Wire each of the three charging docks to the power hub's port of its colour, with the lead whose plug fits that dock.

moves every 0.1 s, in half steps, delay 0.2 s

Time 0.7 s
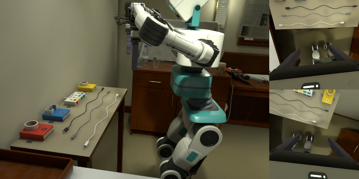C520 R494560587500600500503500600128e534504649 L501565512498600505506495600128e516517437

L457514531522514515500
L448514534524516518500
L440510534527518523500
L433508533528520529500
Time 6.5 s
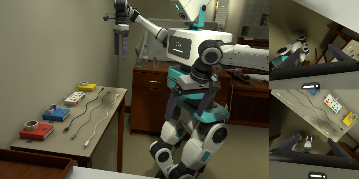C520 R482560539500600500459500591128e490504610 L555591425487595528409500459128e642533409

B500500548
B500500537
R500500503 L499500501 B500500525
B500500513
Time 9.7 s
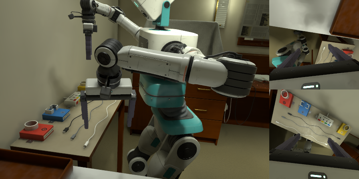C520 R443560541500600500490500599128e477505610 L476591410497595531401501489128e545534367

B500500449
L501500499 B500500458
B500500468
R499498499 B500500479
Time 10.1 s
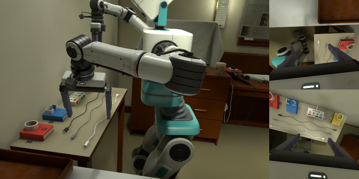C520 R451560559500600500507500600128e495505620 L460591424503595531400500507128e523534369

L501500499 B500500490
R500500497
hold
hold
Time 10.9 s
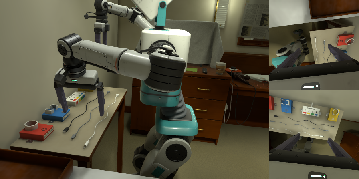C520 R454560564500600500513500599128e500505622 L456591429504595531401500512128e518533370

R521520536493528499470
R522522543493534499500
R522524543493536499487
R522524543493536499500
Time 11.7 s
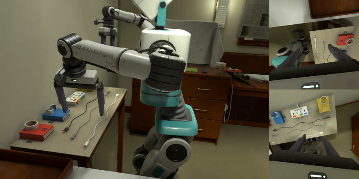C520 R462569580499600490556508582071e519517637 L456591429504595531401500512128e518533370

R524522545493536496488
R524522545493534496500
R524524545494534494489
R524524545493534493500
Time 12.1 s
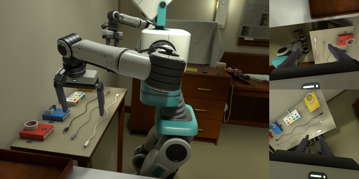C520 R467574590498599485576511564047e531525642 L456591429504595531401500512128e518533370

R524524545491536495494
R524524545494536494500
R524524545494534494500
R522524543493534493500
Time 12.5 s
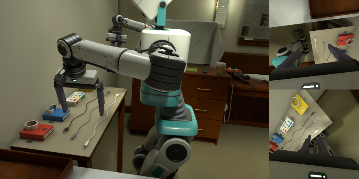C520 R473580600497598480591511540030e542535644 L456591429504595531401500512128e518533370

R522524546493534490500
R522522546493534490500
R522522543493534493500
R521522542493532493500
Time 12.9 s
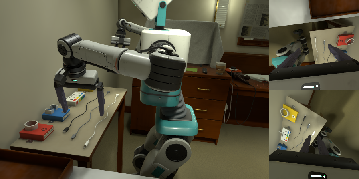C520 R478585610497597475599506514030e551542644 L456591429504595531401500512128e518533370

R521522539494530492500
R516516529496522493500e520524494
R510510518497514497500e510520496
R503504508e507504498
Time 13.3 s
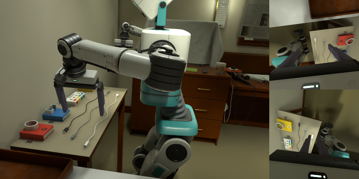C520 R483590619496595470599501489030e558547642 L456591429504595531401500512128e518533370

R502502504501502499500e500500500
R500500500e497502500
Re500500500
hold
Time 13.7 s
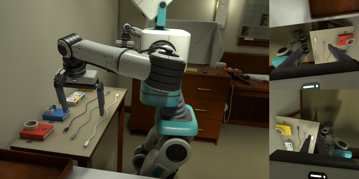C520 R483591621495595470599500485030e558548642 L456591429504595531401500512128e518533370

hold
L496504504494500500494
L490510513490500502477
L481518523480502503500
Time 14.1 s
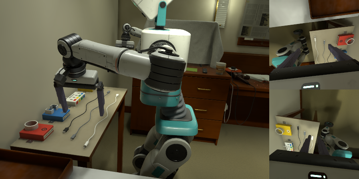C520 R484591621495595470599500485030e559548642 L456591429504595530401500512128e517535370

L474522530473502505460
L468524536469500506474
L467526538466500506478e389572555
L467526540466502506500e395542560
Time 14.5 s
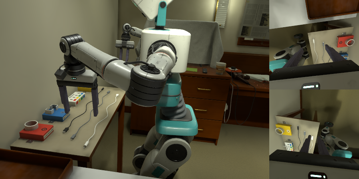C520 R483591621495595470599500485030e558548642 L452595434502599514401500513085e499550375

L467524540466502506487e404516563
L468524539466502506500e410502568
L468524539468502505489e417484570
L468522539468502505500e422468572
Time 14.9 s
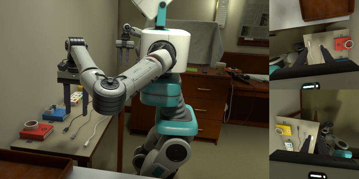C520 R483591621495595470599500485030e558548642 L444601443497599487401499514055e477556390

L468522539466502506490e427460579
L470524540466502506500e433460588
L470524540468500505496e440462598
L468526539468500505500e450474602
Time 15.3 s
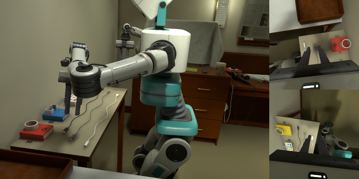C520 R483591621495595470599500485030e558548642 L437606452493592462401499516034e460548408

L467532540469502504500e460490608
L470536543472502503500e470494610
L473538540475502503500e480490605
L479530530483502503500e489494581
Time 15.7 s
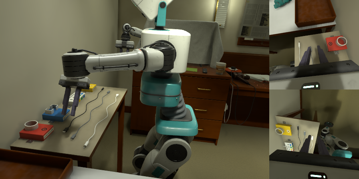C520 R483591621495595470599500485030e559548642 L430612461490579440401500516030e451544433

L485518519490502502500e497498547
L495508509496502502500e499502521
Le500496506
hold
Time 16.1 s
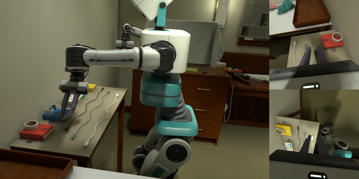C520 R483591621495595470599500485030e558548642 L425617466489570430401501517030e449544445

hold
L500516500e500500503
L499530501e500496511
L499544501500498500500e501494523
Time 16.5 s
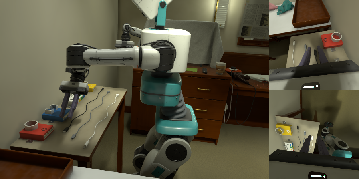C520 R484591621496595470599500485030e559548642 L425618467488571430401500517030e449543446

L499554501e501508528
L499548501
L500536500
L501524501503500500500
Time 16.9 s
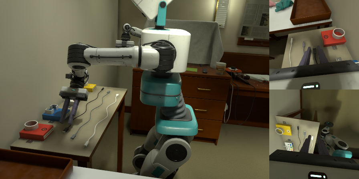C520 R484591621495595470599500485030e559548642 L425628467489570430401500516030e449545451

L501514501
L500506500
L500504500500500500500
hold
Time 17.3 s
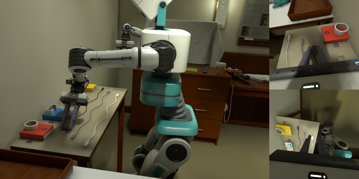C520 R484591621495595470599500485030e559548642 L425632467489571430401500516030e449547451

L500504500500500500470
hold
hold
hold
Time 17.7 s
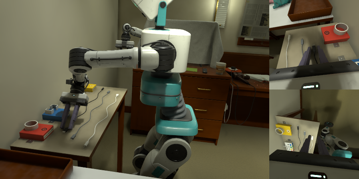C520 R484591621495595470599500485030e559548642 L425632467489570430401500516030e449547452

hold
hold
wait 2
L500494497
L499484499503500500500
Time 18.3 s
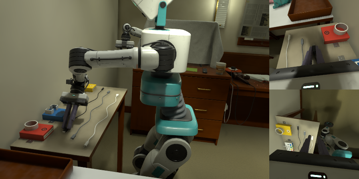C520 R484591621495595470599500485030e559548642 L425632467489571430401500516015e449547452

L499464504506500500500
L499450513510500498500
L496446521520500497500
L495446531528500494500
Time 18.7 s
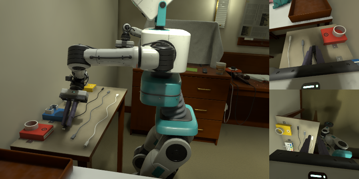C520 R483591621495595470599500485030e558548642 L425625468489574434401499516015e449542448

L495448537531498494500
L494454541534498494500
L491464547534500494500
L491476553534500494500
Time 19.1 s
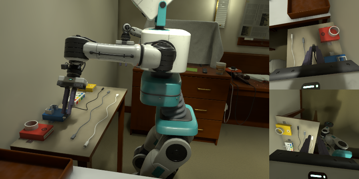C520 R483591621495595470599500485030e559548642 L424614476493588453401500516015e450534439

L491488558535500495500
L491494561535500495500
L491494561535500495500
L491494561535500495500
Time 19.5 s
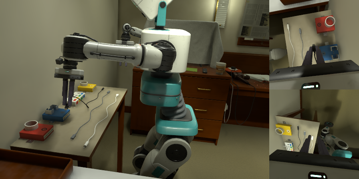C520 R483591621495595470599500485030e559548642 L422610489497597478401500516015e450534434

L491494561535500495500
L492494564535500495500
L492492564535500495500
L491492561534500494500
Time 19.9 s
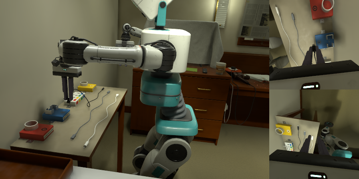C520 R483591621495595470599500485030e559548642 L420609503501600505401500516015e451537432

L491492561534498494500
L493490562535498495500
L491488561537500496500
L491488561535500495500
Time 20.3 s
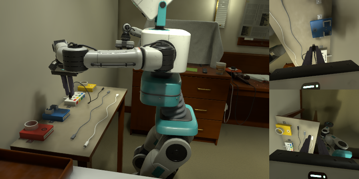C520 R483591621495595470599500485030e559548642 L418607517505595530401500515015e451543430

L490490560534500494500
L490494560532500495500
L488508553531500496500
L488524544528500497500
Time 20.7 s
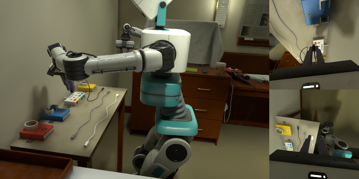C520 R483591621495595470599500485030e559548642 L416604530509584554401501516015e451551431

L487540537523498497500
L487546531517498497500
L489538520511500500500
L493524513507500501500
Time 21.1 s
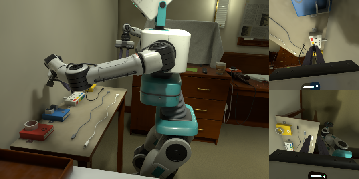C520 R483591621495595470599500485030e559548642 L413612539511573568401501515015e453561435

L496512504
hold
L500500500500500500500
hold
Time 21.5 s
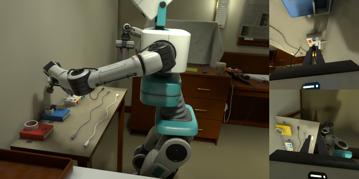C520 R483591621495595470599500485030e559548642 L412615540511570570401500515015e454564436

hold
hold
hold
hold
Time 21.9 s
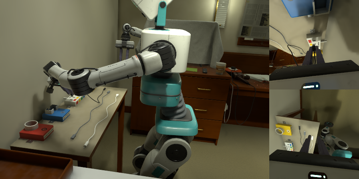C520 R483591621495595470599500485030e559548642 L412615540511570570401500515015e454564436

hold
hold
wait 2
L497504500
L494508500
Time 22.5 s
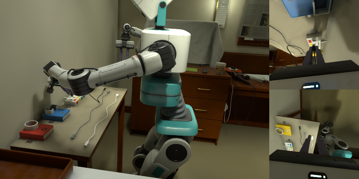C520 R483591621495595470599500485030e559548642 L412615540511570570401500515015e454564436

L497512500
L499512501
L497510500500498500500
L497510500
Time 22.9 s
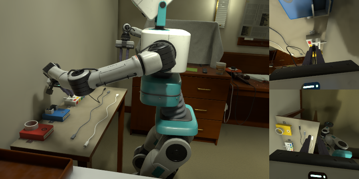C520 R483591621495595470599500485030e559548642 L411618540511570570401500515015e454565437

L499510499
L500510500
L500510500
L501510499
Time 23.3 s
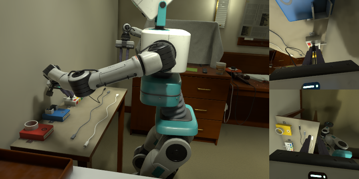C520 R483591621495595470599500485030e559548642 L411620540510570570401500515015e454566437

L501512499
L501516499
L501518499
L503522500
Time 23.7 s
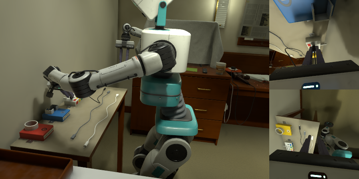C520 R484591621495595470599500485030e558548642 L411621540510570571401500515015e454567437

L504524498
L504528498
L506530497
L506534497
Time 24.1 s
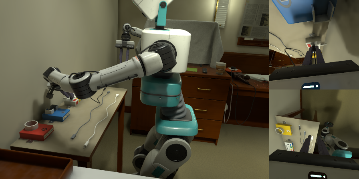C520 R484591621495595470599500485030e559548642 L411621540510569572401499514015e455568437

L507536496
L507534496
L508540494
L508544494
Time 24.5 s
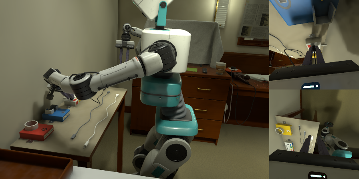C520 R484591621495595470599500485030e559548642 L411622540510568573401499514015e455568437

L497502500500500500500
hold
L499502501497500500500
hold
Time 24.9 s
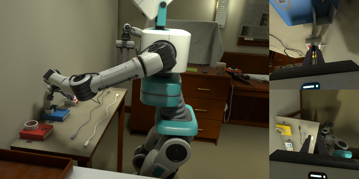C520 R483591621496595470599500485030e559548642 L411622540510567573401499514015e455569436

hold
hold
L497504500
hold
L497506500
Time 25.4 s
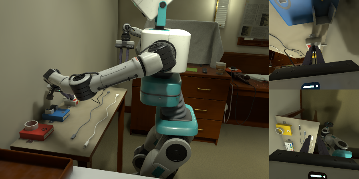C520 R484591621495595470599500485030e558548642 L411622540510568573401499514015e455569437

hold
hold
L500500500500500500500
hold
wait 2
